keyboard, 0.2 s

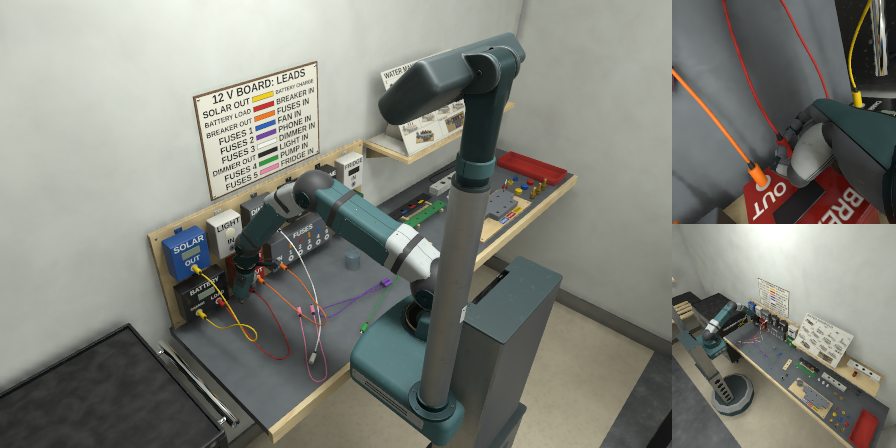R -273 1056 1151, 10 75 66, -49 61 -62, 2, tips 18 34 106, 18 58 107, 7 45 62. Base. Camera 1951, 0 57 82, 100 0 0

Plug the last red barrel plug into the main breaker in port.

> a4 r1 w4 x2
